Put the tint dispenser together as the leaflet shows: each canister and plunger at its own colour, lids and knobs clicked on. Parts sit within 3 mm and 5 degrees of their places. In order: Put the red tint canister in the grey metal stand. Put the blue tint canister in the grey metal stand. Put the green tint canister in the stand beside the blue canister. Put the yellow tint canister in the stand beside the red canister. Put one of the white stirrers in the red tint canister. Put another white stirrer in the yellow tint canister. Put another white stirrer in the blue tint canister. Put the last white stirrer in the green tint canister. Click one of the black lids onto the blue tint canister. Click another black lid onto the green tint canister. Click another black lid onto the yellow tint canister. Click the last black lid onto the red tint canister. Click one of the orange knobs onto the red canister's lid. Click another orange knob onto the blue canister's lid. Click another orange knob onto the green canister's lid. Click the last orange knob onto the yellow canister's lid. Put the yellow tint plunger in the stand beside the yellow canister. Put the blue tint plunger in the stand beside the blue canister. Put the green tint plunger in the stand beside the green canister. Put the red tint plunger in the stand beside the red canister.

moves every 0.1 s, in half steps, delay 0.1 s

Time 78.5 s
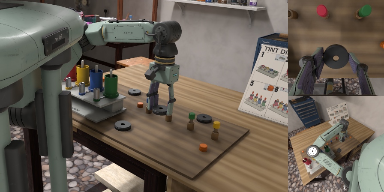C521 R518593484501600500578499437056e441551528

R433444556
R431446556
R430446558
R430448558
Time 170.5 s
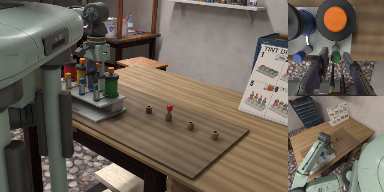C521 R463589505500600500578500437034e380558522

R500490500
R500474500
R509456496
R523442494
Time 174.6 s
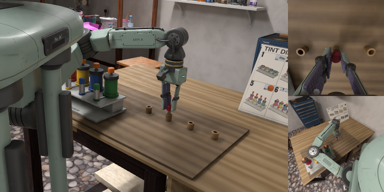C521 R531604505500600500578500437020e445559529

R500490500
R500474500e498482492
R498450500e500472488
R494424503e499464484
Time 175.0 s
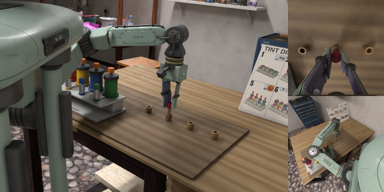C521 R531599505500600500578500437020e445555528

R485408505e491462485
R469404510e479460486
R452412517e466464490
R439420522e454470495
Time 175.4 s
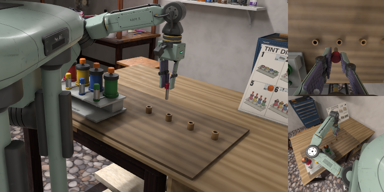C521 R524579507500600500578500437020e441547525

R429428524e442474497
R422438527e436480498
R416448528e433488501
R412454529e431492499
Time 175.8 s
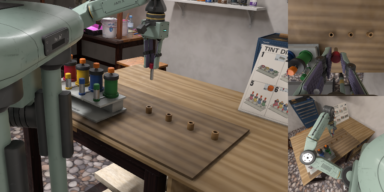C521 R508565513501600500578499437020e427543525

R410462532e423488492
R406466532e413480482
R402472533e405476473
R404478533e406480469
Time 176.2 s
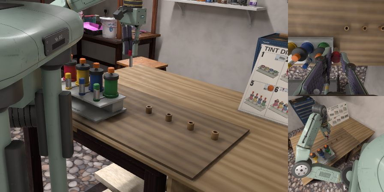C521 R488557519501600500578500437020e408539522

R403482535e409484462
R401488535e410488458
R401494533e414492457
R402498533e418496457
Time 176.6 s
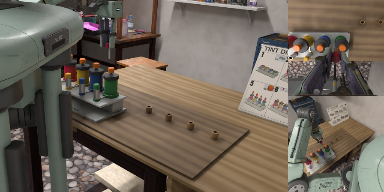C521 R466554527501600500578500437020e388537513

R401504535e422502454
R402510533e429508457
R404516533e433516458
R404524533e436522461
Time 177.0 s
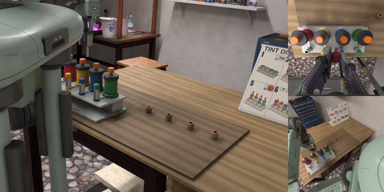C521 R445556534501600500578500437020e372539504

R406532532e440528465
R410540532e441536471
R416550528e446544476
R424558527e450544475
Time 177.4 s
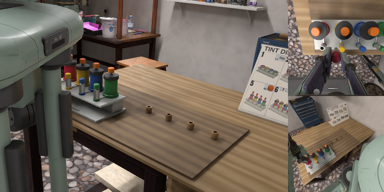C521 R425565541500600500578500437020e359547497

R441554522e461522467
R460544514e473506466
R479528506e486504480
R492510502
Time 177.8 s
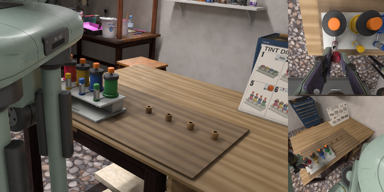C521 R416575544500600500578500437020e353551491

hold
hold
hold
R500506500
R500514500
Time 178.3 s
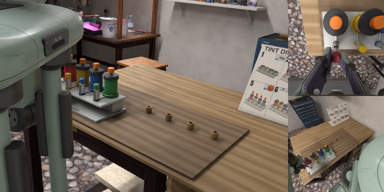C521 R416575544500600500578500437020e352551491

R500520500
R500522500
R500528500
R500536500
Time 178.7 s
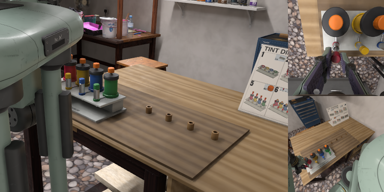C521 R416580544500600500578500437020e351554491

R500538500
R498534500e491512496
R500524500
R500514500
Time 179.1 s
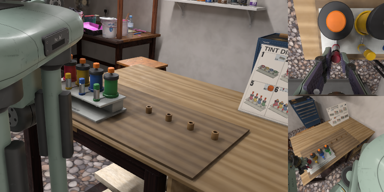C521 R416587544500600500578500437020e349557491

R500508500
hold
hold
R500500500500500500514
hold
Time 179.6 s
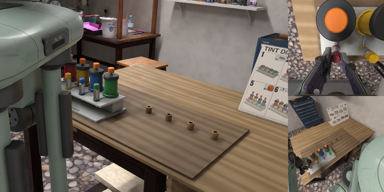C521 R416589544500600500578500437020e349557491

hold
hold
hold
hold
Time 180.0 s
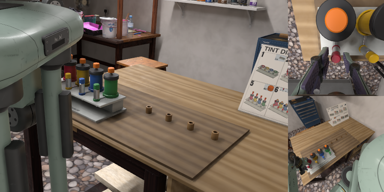C521 R416589544500600500578500437034e349557491

R500492500
R500474500
R502452489
R503432473e510464486
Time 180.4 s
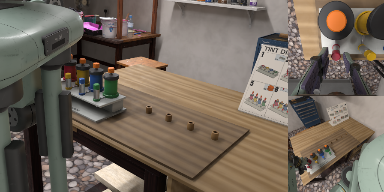C521 R416583543500600500578500437034e350555491

R501428453e505460473
R504432434e499464464
R504452434498500500540
R504472446498500500540
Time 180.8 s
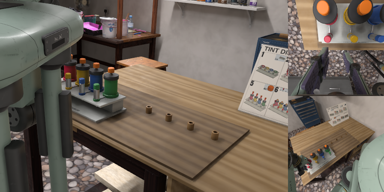C521 R416569531500600501578500437036e350548484

R501486465498500500540
R501496484498500500538
R500500498
hold
